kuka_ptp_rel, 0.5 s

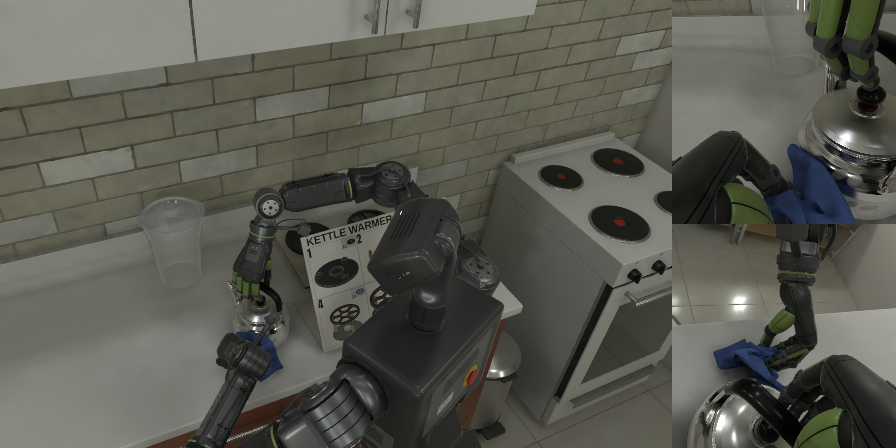R joints 101 22 -100 81 122 -68 -53, 475 -18 147, 4 -17 -98, -28 94 -17, 28, tips 15 26 125, 21 69 125, 4 69 125, -13 69 121, -28 73 110. L joints 37 48 -59 131 23 -69 94, 420 81 42, 8 -51 -86, -99 -16 1, 4, tips 10 -34 125, 23 -50 125, 4 -57 127, -13 -48 122, -28 -48 109. Torso joints 469. Base. Camera -308 676 1206, 49 -60 -63, -75 -66 5

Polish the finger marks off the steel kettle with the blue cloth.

R: PTP_REL {A1 0.08, A2 0.07, A3 0.06, A4 0.18, A5 -0.18, A6 -0.05, A7 0.20}
R: GRIP(10.5)
R: SET_thumb({thumb_x 0.2, thumb_y 7.0, thumb_z 0.0})
R: SET_index({index_x 0.0, index_y -7.3, index_z 0.1})
R: SET_middle({middle_x 0.0, middle_y -7.9, middle_z 0.0})
R: SET_ring({ring_x 0.0, ring_y -7.6, ring_z 0.0})
R: SET_little({little_x 0.0, little_y -7.8, little_z -0.1})
L: GRIP(0.0)
